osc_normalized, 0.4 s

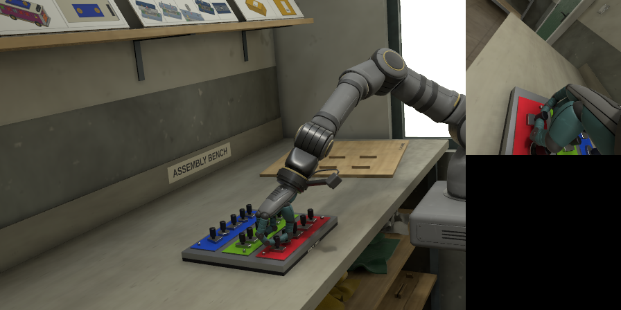R 347 505 34, 2 4 -100, 53 85 5, 3, tips 15 27 90, 15 47 92, 5 38 52. Base. Camera -134 1381 433, 52 -83 -21, -85 -51 -10

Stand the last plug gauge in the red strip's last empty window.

[-0.004, 0.000, 0.002, 0.000, 0.000, 0.000, 0.77, -0.004, -0.058, 0.017, -0.007, 0.062, 0.014, 0.000, 0.000, 0.000, 0.000, 0.000, 0.000]
